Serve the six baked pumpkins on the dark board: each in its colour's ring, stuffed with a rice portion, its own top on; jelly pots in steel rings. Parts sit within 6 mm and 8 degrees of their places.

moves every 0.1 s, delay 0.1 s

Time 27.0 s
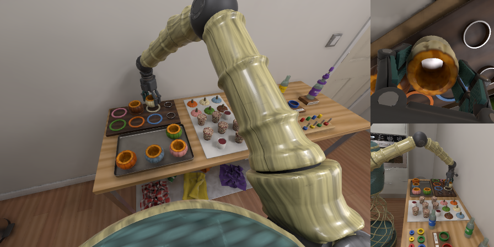C546 R448635435501600500585499448081e518516359 E484545

hold
R499504499
R499509499
R500513499
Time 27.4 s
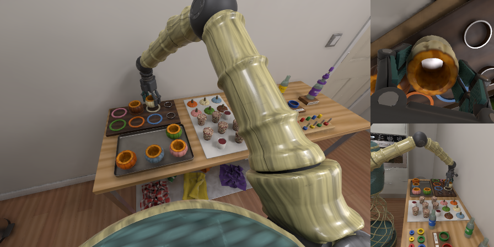C546 R448637435501600500585499448081e517517359 E484545

R500513499
R500510499
R500506500
R500503500
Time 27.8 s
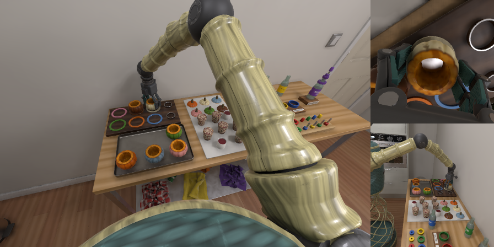C546 R448641434501600500585499448081e516519360 E484545

R500502499501500501512
hold
R500502499500500500500
hold
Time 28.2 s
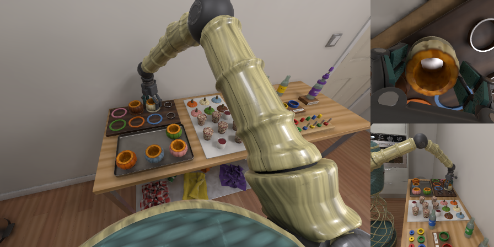C546 R448642434500600500585500448093e517519360 E484545

hold
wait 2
R499492500
R500483499e505492497
R502475496e509486495
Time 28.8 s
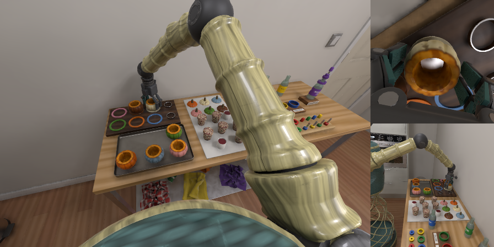C546 R448640434500600500585500448093e517517359 E484545

R506474491500500500509
R513479480
R521488468
R527494460
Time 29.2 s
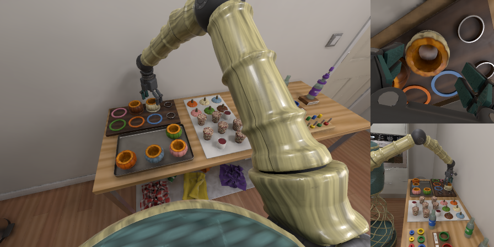C546 R452631428500600501585500448102e523506354 E484545

R529498458e522469484
R529501457e522472484
R529502457e519474483
R529501456e517475481
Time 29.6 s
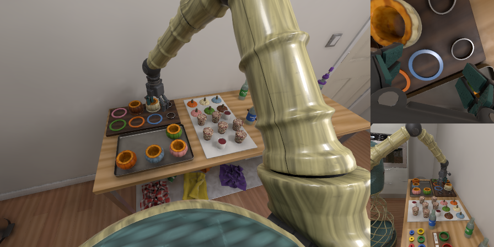C546 R464630410500600501585501448102e532493346 E484545

R529500456e516476481
R529501457e515477481
R529502458e514479481
R527505461e511483484
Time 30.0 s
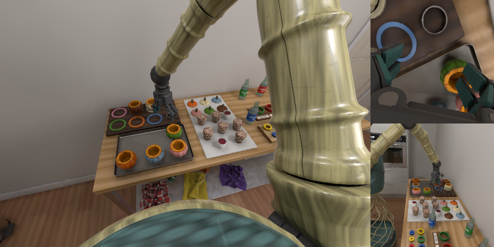C546 R477631391499600501585501448102e538482337 E484545

R523508465e506488487
R515511477e500495495
R507512489e497502501
R502508497
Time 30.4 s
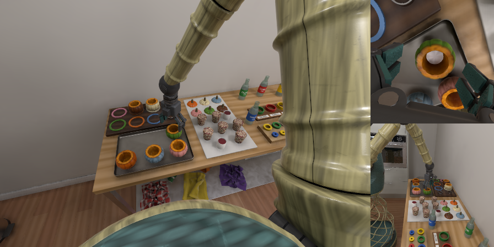C546 R485634379499600501585501448102e539479334 E484545

hold
R500500499
hold
R500501500
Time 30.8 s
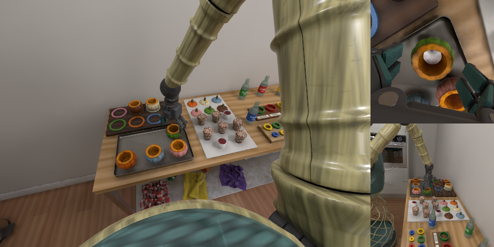C546 R486636378500600500585500448102e539480335 E484545

R500506501
R500512500
R500518499
R500520499
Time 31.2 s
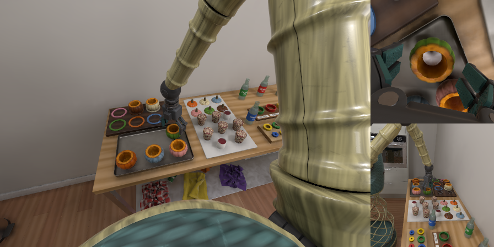C546 R486639378500600500585500448102e536482337 E484545

R500517500
R500511500
R499505499
hold
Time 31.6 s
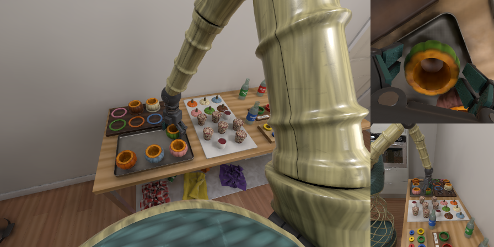C546 R486646378500600500585500448102e533485339 E484545

hold
R500500500500500500477
hold
hold
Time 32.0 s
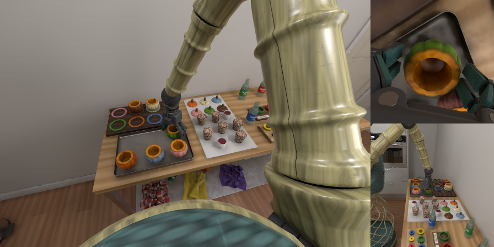C546 R486646378500600500585500448089e533485339 E484545

hold
hold
hold
R500500500
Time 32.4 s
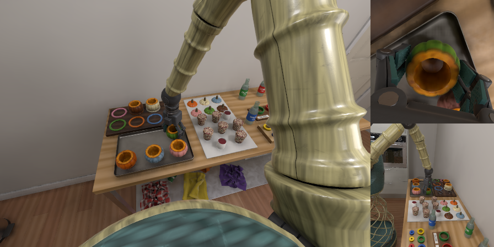C546 R486646378500600500585500448082e533485339 E484545

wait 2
R500494500
R498487500e508494496
R493477501e510490492
R486469503e508488489
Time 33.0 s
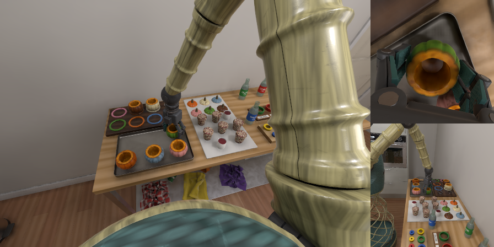C546 R485643378500600500585500448082e535482337 E484545

R472469505e499491490
R459473507e487497494
R451482509e477504499
R447490510e471510504
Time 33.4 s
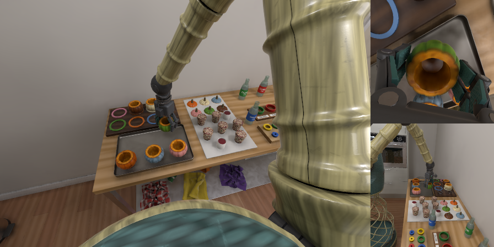C546 R472630381500600500585500448082e531481334 E484545

R446497510e467515506
R445499511e466517506
R445500510e466519506
R446500510e466520506
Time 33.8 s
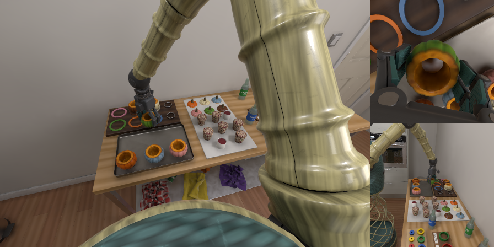C546 R448629385501600500585499448082e516488337 E484545

R446501510e466521505
R446501510e465523504
R445502510e465525504
R447503510
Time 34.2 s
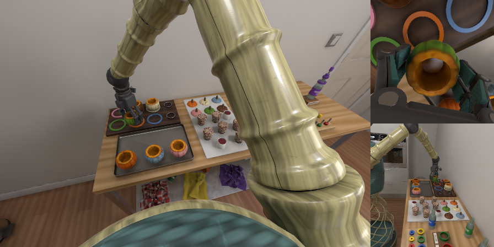C546 R425629390501600500585499448082e501498339 E484545

R452505509
R459507507
R472509505
R485510503
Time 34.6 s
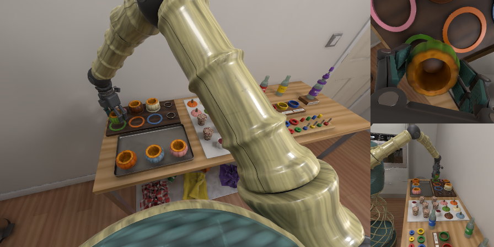C546 R405632394501600500585500448082e488509340 E484545

R495506502
R499502501
hold
hold
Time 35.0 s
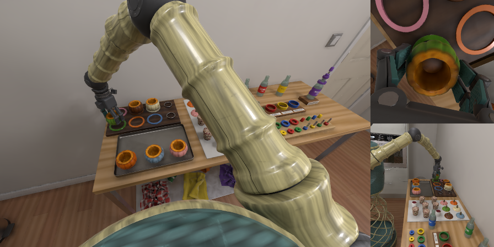C546 R402635395500600500585500448082e487511340 E484545

R500507499
R500515499e498510506
R500516500
R500512501
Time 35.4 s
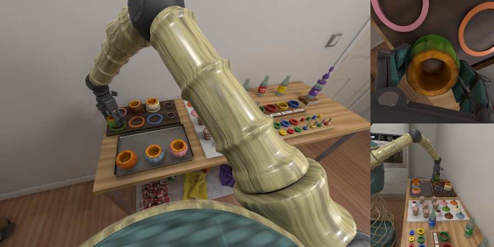C546 R402640395500600500585500448082e486514342 E484545

R500507499
R500503499500500500512
hold
hold
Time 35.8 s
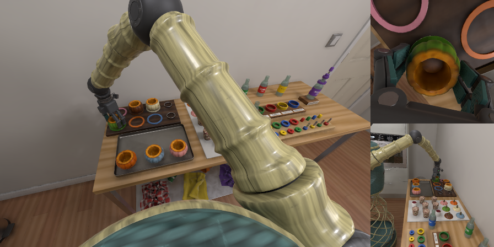C546 R402642395500600500585500448094e485515342 E484545

hold
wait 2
R500492500
R500484499
R502476496
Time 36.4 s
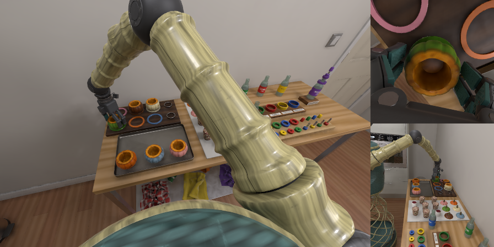C546 R402640395500600500585500448094e486513341 E484545

R505474491500500500508
R511479479
R517487466e513470485
R522494458e513470484
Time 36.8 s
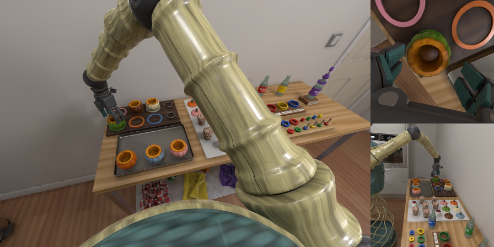C546 R405631388500600501585501448102e490502336 E484545

R524498455e511471482
R524501454e509473480
R524501454e508475479
R524501454e508477479
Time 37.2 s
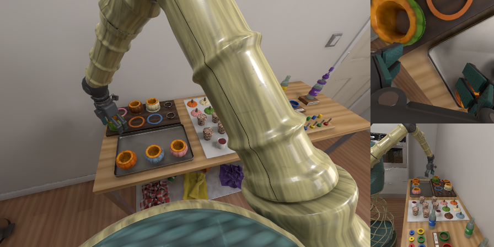C546 R415630369499600501585501448102e495489327 E484545

R524501454e507478479
R524501454e506479478
R523501455e505481478
R522504459e502485481
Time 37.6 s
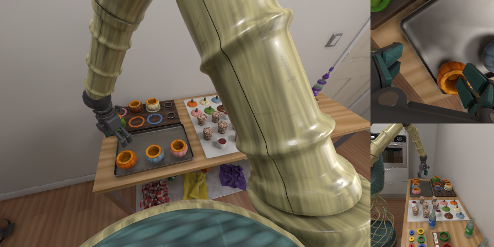C546 R426630349499600501585501448102e497480316 E484545

R519508464499500499500e499490484
R512512476e496498493
R506513488e497504503
R502508496e500504507
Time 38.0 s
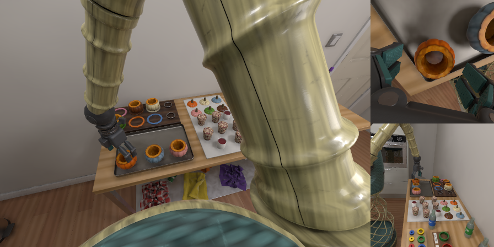C546 R432634336500600501585500448102e496478313 E484545

hold
hold
hold
R500507500
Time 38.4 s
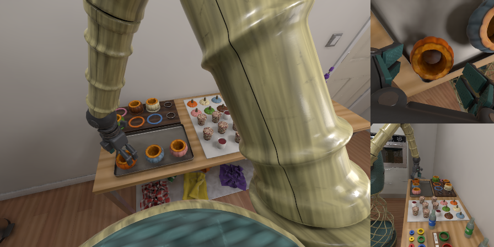C546 R433636335500600500585500448102e496478313 E484545

R500514501e495509510
R500519500e496513516
R500520500e493514512
R500517500
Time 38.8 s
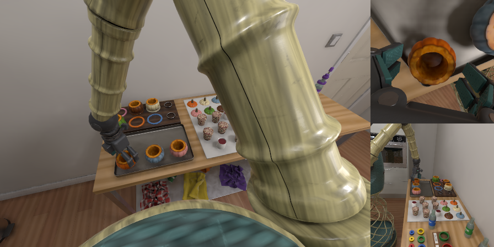C546 R433642335500600500585500448102e494483318 E484545

R499511499
R499505499
hold
hold
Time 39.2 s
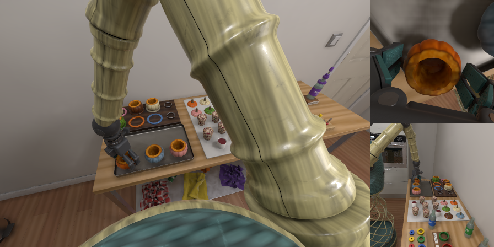C546 R433646335500600500585500448102e491485319 E484545

R500500500500500500478
R500500500
hold
hold
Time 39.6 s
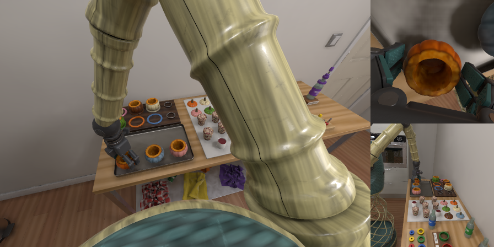C546 R433646335500600500585500448088e491485319 E484545

hold
hold
hold
R500500500500500500496
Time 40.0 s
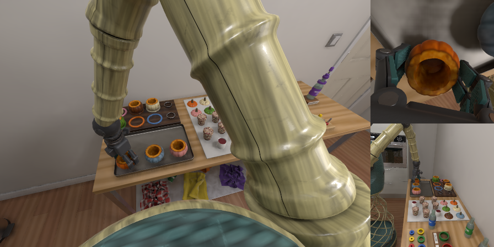C546 R433646335500600500585500448083e491485319 E484545

hold
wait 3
R500495500
R500489501
R499480505
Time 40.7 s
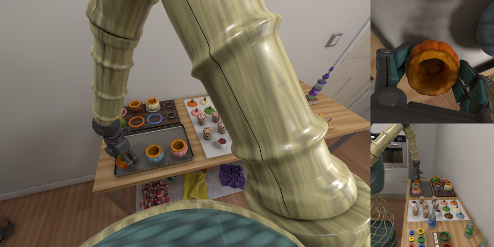C546 R433644335500600500585500448083e493483318 E484545

R499472511
R499470523e526492510
R498473535
R497481545
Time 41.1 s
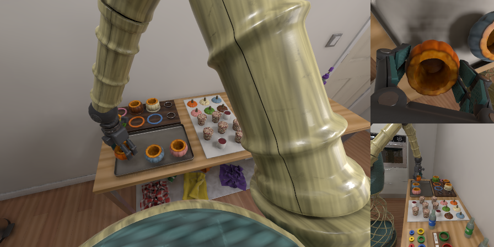C546 R432632345500600500585500448083e503480321 E484545

R496488550
R495494551e511516525
R496498551e509519526
R497501552e506520525
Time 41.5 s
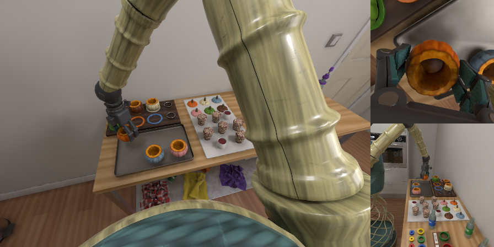C546 R431629367501600499585499448083e508487332 E484545

R496501552e504521524
R495502551e503523523
R496504550
R497506545
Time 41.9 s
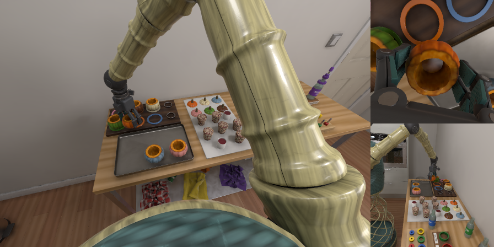C546 R429630389501600499585499448083e510497343 E484545

R497508537
R497509524
R498509512
R499506504
